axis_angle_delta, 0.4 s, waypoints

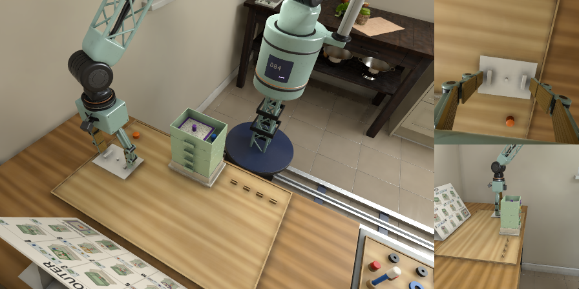R 926 -322 50, 0 0 -100, 0 -100 0, 120. Base. Camera 1316 220 784, -63 -26 -73, -47 88 9

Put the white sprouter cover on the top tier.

position: -0.1 0.0 -1.0; rotation: -0.34 -0.94 0.00 0.2
base: 0.0 0.0 0.0
